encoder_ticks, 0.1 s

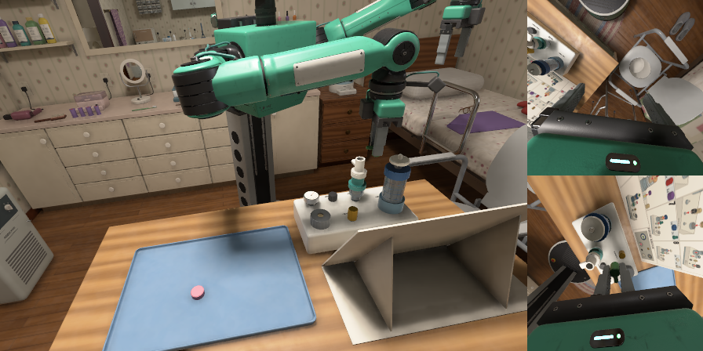R joints 96 34 -87 91 -85 96 10, 628 -156 276, -1 0 -100, 74 -67 -1, 17. L joints 121 39 -102 92 -66 97 -129, 597 213 414, 0 0 -100, 0 100 0, 110. Torso joints 645. Base. Camera 928 -697 579, -69 49 -53, 62 78 -8
3139,2435,1058,3088,1083,3144,2162,17,3422,2494,886,3091,1293,3153,586,110,645,0,0,2048

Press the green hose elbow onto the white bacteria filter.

3144,2351,1066,3021,1080,3150,2048,7,3423,2494,887,3092,1294,3153,586,110,645,0,0,2048
